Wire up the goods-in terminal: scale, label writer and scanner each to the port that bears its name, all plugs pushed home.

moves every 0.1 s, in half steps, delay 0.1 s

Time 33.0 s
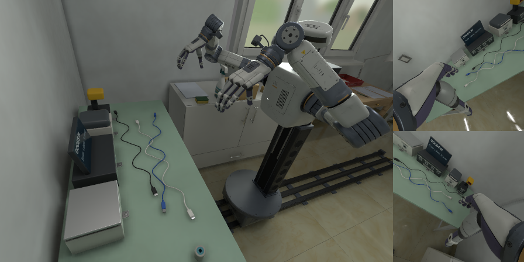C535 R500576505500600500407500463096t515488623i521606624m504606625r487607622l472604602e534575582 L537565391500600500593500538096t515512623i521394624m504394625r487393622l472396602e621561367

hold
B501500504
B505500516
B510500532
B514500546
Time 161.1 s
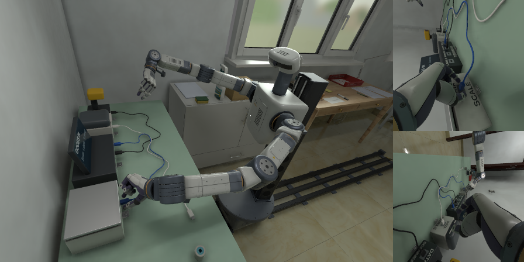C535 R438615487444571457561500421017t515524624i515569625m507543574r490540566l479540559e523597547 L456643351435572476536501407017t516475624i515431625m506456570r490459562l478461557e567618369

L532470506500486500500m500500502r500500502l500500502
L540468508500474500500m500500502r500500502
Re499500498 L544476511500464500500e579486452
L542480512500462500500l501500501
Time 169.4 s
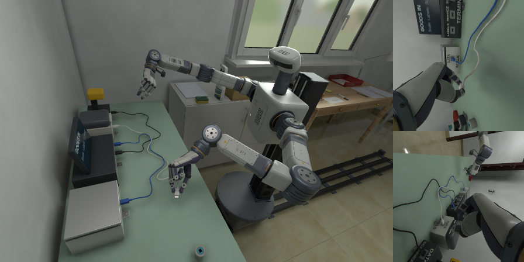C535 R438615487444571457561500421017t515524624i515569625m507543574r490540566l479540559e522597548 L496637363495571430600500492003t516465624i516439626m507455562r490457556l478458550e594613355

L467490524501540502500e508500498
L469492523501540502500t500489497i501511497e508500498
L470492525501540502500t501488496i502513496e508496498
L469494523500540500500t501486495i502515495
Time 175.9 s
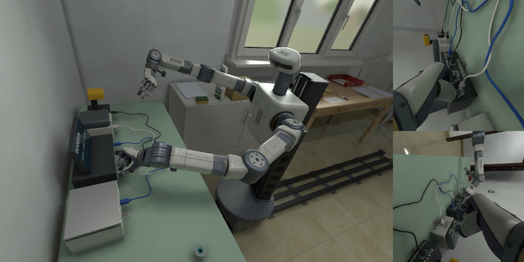C535 R439614487444571457561500421017t515524624i515569625m507543574r490540566l479540559e523597547 L443644382435572475537501407001t518463624i516439626m507455563r489457557l478458551e560618376

L497504495
L501502497
L504502498
hold
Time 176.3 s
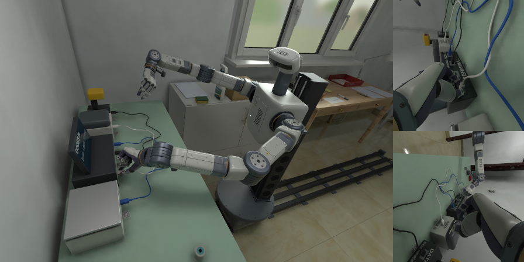C535 R438615487444571457561500421017t515524624i515569625m507543574r490540566l479540559e522597547 L443644382435571474538501407001t517463624i516439626m507455563r489457557l478458551e562618374

L502500499
Lt504468484i507535482m500500499r500499499l500500499
Lt503475490i505528488r500499498
Lt502483494i503520493m500500498
Lt502484494m500500499r500500499
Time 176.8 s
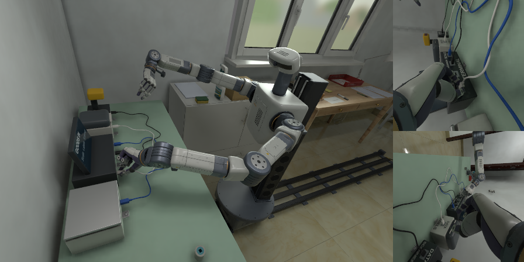C535 R438615487444571457561500421017t515524624i515569625m507543574r490540566l479540559e523597547 L444644382435571474538501408002t516464624i515438626m507455562r490457555l478458550e562618374

hold
Lm500500501
hold
Lt501492498i502511497
Lt500500501i500501500m500500499
Lt500502500i500498500m500500499
Lt500504500i499496500
Lt500510499i500491499m500500502r500501502l500501501
Lt500510500m500500505r500502506l501502505
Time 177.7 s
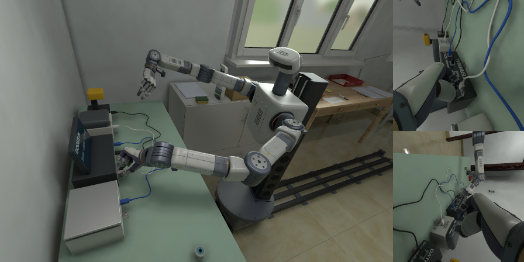C535 R438615487444571457561500421017t515524624i515569625m507543574r490540566l479540559e523597547 L444644382435571473538501408007t516467624i515435626m507455561r490457555l478458550e562618374

Lt499507500i500496499m499502508r500501504l500501504
Li500500499m499501506r500500505l501502504
L504492503i500502500m499500506r500501505l501501504
L512478505m500500505l501501504
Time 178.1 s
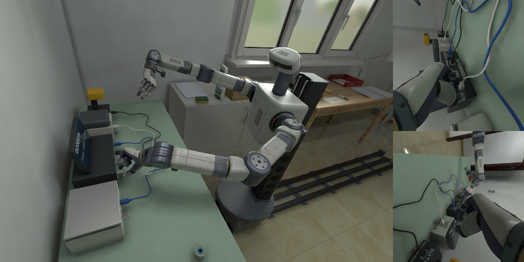C535 R438615487444571457561500421017t515524624i515569625m507543574r490540566l479540559e523597547 L444644382435571473538501408017t515475624i515429625m506456569r490458561l478460555e562618374

L525460509m500501504r500502503l500500504
L541444517m500500502r500500502l500500502e534472471
L552438522m500500501e545468465
L563438526r500500501e549468464
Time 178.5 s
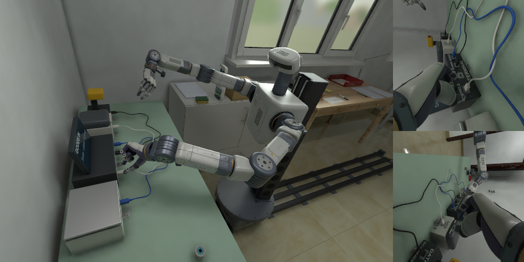C535 R438615487444571457561500421017t515524624i515569625m507543574r490540566l479540559e523597547 L450635384435571473539501408017t515475624i515430626m506457573r490460565l478461559e569613368

L563446526m500500501
L559454523
L550466522
L541472517
